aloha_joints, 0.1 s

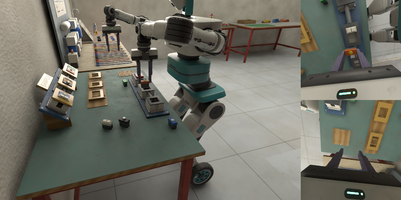R joints 93 71 -72 97 -87 110 -61, 428 -420 188, 0 0 -100, 100 -4 0, 62. L joints 108 32 -98 121 -76 84 -8, 343 92 131, 0 1 -100, -99 11 0, 45. Torso joints 269. Base. Camera 595 950 508, -27 -83 -49, -95 32 -1
[1.892, 0.554, -1.708, 2.118, -1.322, 1.470, -0.146, 0.35, 1.616, 1.245, -1.265, 1.700, -1.510, 1.915, -1.068, 0.48, 0.269, 0.000, 0.000, 0.000]

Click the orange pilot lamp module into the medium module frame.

[1.892, 0.427, -1.699, 2.093, -1.311, 1.436, 0.005, 0.27, 1.615, 1.245, -1.265, 1.700, -1.510, 1.914, -1.067, 0.48, 0.269, 0.000, 0.000, 0.000]
